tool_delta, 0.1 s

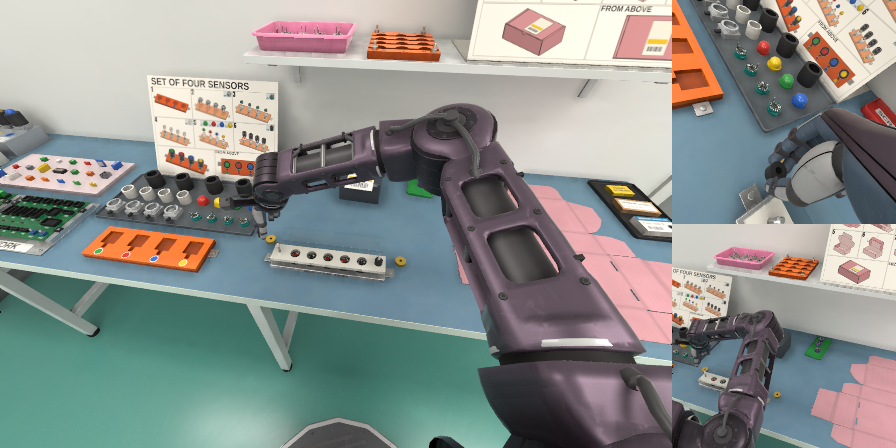R -168 430 391, -12 97 -21, -37 16 92, 11, tips 12 28 105, 21 51 106, 6 51 105, -8 34 50, -18 33 45. Base. Head -12 46. Camera 515, 0 72 69, 100 0 0

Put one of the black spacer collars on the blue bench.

R515517533484482500489t502512497i498492497m500497499r500501498l500501499 B500500500
